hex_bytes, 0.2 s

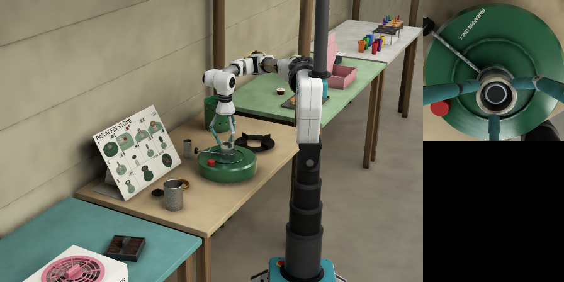R 56 1151 2529, 1 100 0, 100 -1 -7, 50, tips 0 -27 199, 28 17 199, -29 18 199. Base. Camera 1288, 0 41 91, 100 1 0

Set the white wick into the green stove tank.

7FB7FC86B800800800B868007C98058B382982D74C82782D800800800
